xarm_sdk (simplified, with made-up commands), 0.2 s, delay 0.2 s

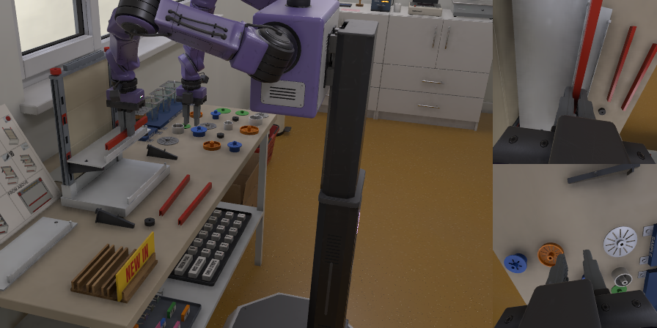R 445 -260 863, 1 0 -100, 100 0 1, 27. L 497 113 954, 0 0 -100, -100 1 0, 9. Base. Camera -199 1437 1521, 23 -88 -41, -96 -27 3
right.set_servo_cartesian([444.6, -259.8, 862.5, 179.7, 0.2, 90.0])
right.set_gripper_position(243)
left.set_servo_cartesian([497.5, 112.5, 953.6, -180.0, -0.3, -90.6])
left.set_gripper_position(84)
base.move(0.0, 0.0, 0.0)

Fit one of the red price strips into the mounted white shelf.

right.set_servo_cartesian([444.2, -259.8, 862.6, 179.7, 0.2, 90.0])
left.set_servo_cartesian([501.0, 112.8, 932.9, -179.8, -0.3, -90.5])
left.set_gripper_position(0)
